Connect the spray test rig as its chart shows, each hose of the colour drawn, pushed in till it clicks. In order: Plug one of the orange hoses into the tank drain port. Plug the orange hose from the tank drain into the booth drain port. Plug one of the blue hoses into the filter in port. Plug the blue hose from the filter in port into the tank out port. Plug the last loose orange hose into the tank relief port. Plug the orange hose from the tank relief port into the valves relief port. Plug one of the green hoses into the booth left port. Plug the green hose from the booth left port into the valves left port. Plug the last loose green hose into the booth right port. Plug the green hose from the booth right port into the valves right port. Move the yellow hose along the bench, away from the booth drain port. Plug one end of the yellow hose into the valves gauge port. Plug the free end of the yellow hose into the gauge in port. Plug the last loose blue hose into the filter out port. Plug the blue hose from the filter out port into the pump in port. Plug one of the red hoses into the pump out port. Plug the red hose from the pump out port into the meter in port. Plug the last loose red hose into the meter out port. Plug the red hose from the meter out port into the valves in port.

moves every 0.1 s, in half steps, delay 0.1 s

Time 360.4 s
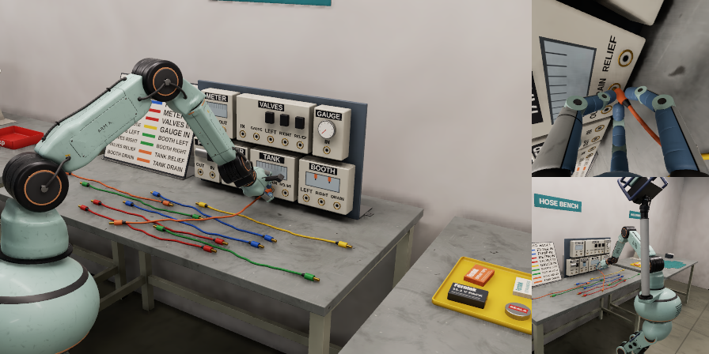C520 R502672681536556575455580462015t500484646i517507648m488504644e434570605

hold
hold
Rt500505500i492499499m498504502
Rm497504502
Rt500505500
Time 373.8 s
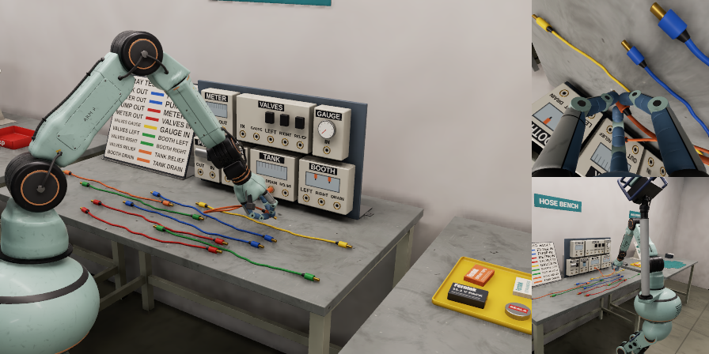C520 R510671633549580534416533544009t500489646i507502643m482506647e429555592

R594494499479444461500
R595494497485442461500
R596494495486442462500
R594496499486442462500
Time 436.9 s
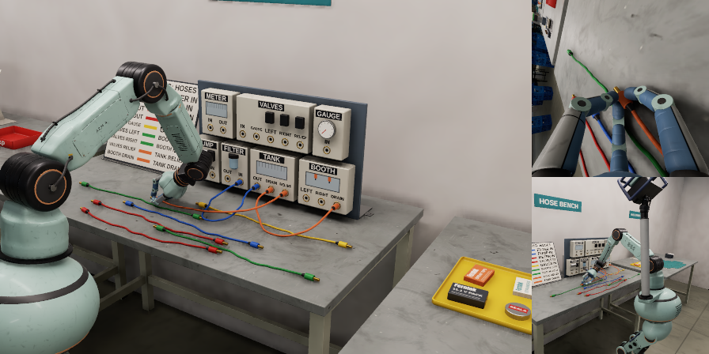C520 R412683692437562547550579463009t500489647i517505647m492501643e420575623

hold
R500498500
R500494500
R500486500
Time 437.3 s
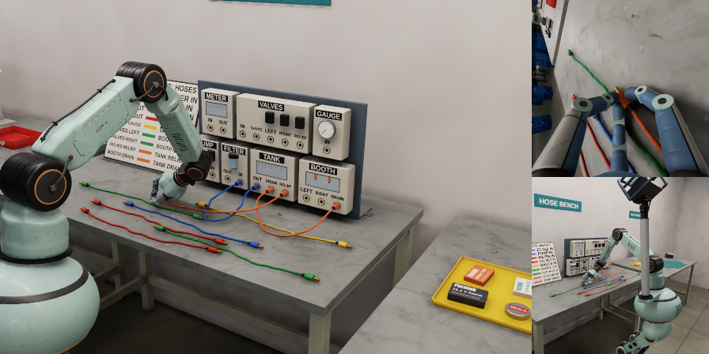C520 R412683692437562547550579463009t500489647i517506647m492502643e420575623

R502478501
R508466499
R514458498
R517464498
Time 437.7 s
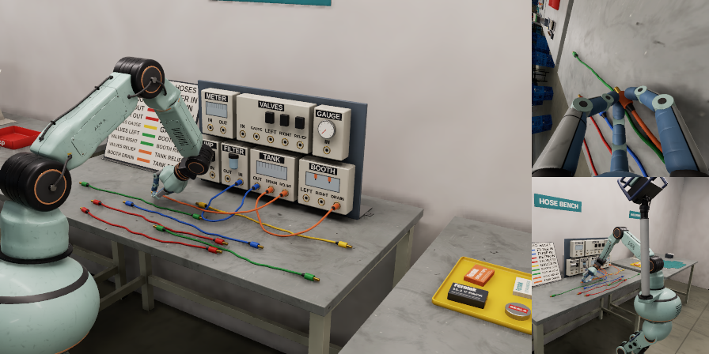C520 R414676692438562547550578463009t500489647i517506647m492502643e419570620

R514476498
R507488500
hold
R500500500
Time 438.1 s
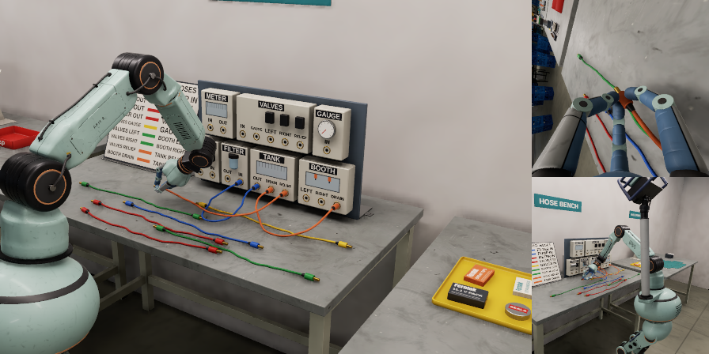C520 R416673692437562547550578463009t500489647i517506647m492502643e419569619

hold
R500500497499500502500
R499498484496504502500
R500496467492510504500
R502490438485518506500
R505484411478528509500
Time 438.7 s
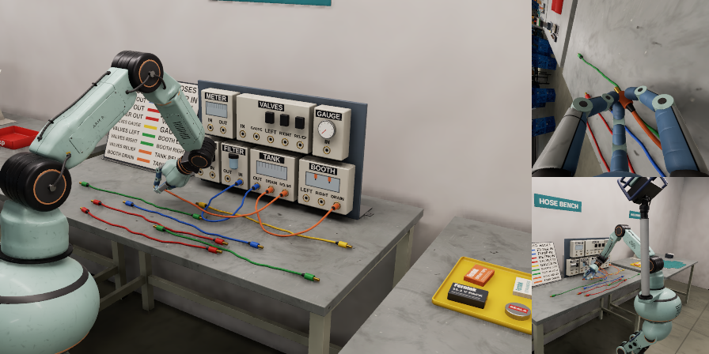C520 R416672687438563548546578457009t500489647i517506647m492502643e419564615

R521470400478536506500
R540458405480540503500
R559446416487542498500
R570440430492542494500
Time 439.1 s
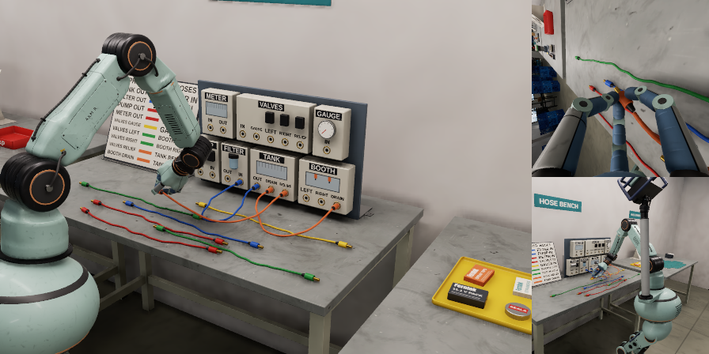C520 R422665667450567555528572436009t500489647i517506647m492502643e416549600

R579438439494542491500
R581436443496542489500
R582434445497540488500
R581436446500540487500
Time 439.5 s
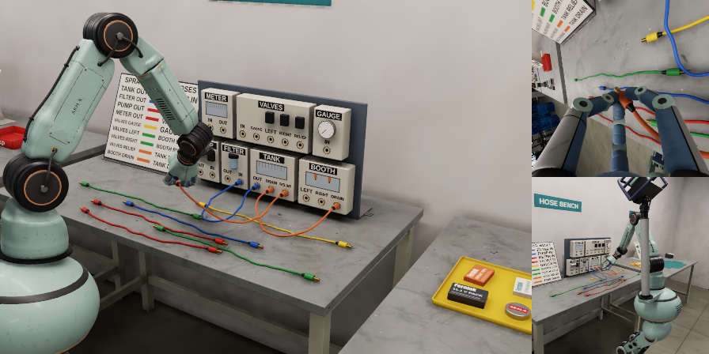C520 R439652653475572565511569428009t500489647i517506647m492502643e408538586

R581436446500540487500
R581436446500540487500
R581436446502540487500
R581436446502540487500
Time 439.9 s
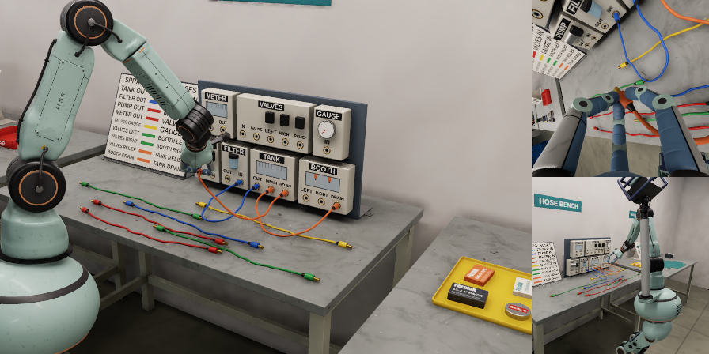C520 R457638641501572569495569428009t500489647i517506647m492502643e398532576

R586436450502540487500
R590440458504538488500
R596448480506532489500t500498499
R601460506504528491500t500497498
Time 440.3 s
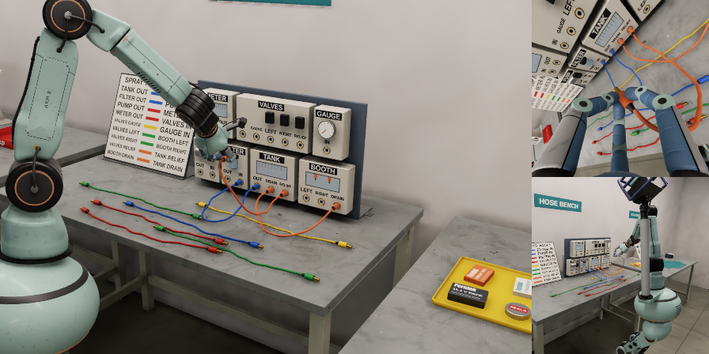C520 R477625631526569567481572433009t500489647i518506647m492502643e394530573

R601476536508522493500t500497497
R597488561508516496500
R593498573508512496500t500499500
R588502577511510496500t500501502
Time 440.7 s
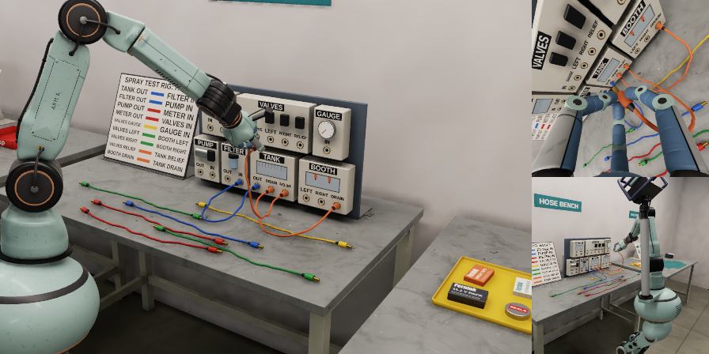C520 R498620640538565566475576440011t500486644i518505647m492501643e406535578

R578510572510510497500
R566520568508510499500
R552530560507508500500
R538536552506506502500
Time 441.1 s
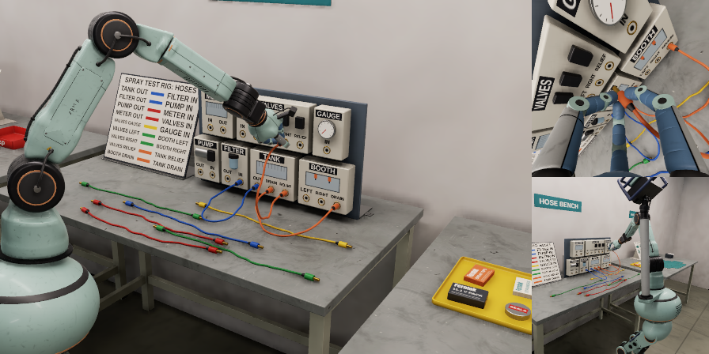C520 R515622655543560567471580447010t500487647i518505647m492501643e419544585

R525532539503506502500
R515524529503504502500
R508514516
hold
